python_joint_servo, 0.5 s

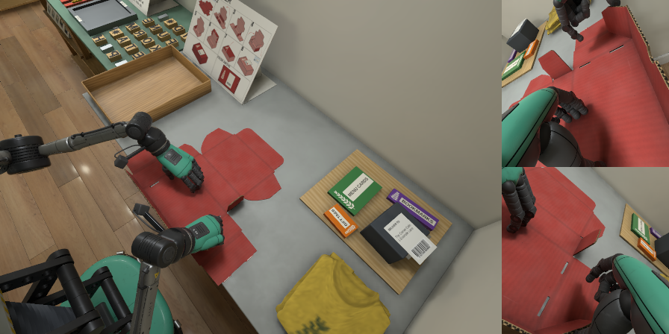R joints 23 25 -23 123 13 -92 31, 482 -146 50, -1 1 -100, 100 1 -1, 48, tips 13 4 123, 15 89 124, 6 44 75, -10 40 66, -22 39 60. L joints 44 23 -36 90 60 -76 -35, 528 50 17, 1 0 -100, -35 94 0, 71, tips 15 -3 124, 20 -88 125, 4 -89 125, -12 -90 122, -28 -92 108. Torso joints 227. Base. Camera 422 -355 734, 37 37 -85, 76 -65 4
right.servo_j([0.398, 0.428, -0.406, 2.145, 0.218, -1.608, 0.549])
right.gripper.move(0.048)
right.move_thumb(0.013, 0.004, 0.123)
right.move_index(0.015, 0.089, 0.124)
right.move_middle(0.006, 0.044, 0.075)
right.move_ring(-0.010, 0.040, 0.066)
right.move_little(-0.022, 0.039, 0.060)
left.servo_j([0.775, 0.408, -0.630, 1.578, 1.051, -1.326, -0.603])
left.gripper.move(0.071)
left.move_thumb(0.015, -0.003, 0.124)
left.move_index(0.020, -0.088, 0.125)
left.move_middle(0.004, -0.089, 0.125)
left.move_ring(-0.012, -0.090, 0.122)
left.move_little(-0.028, -0.092, 0.108)
torso.move(0.227)
base.move(0.000, 0.000, 0.000)

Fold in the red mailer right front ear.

right.servo_j([0.483, 0.298, -0.555, 2.072, 0.093, -1.653, 0.619])
right.gripper.move(0.047)
right.move_thumb(0.014, 0.004, 0.123)
left.servo_j([0.760, 0.406, -0.638, 1.555, 1.048, -1.310, -0.623])
left.gripper.move(0.068)
left.move_thumb(0.015, -0.006, 0.124)
left.move_index(0.022, -0.088, 0.126)
left.move_little(-0.027, -0.092, 0.108)
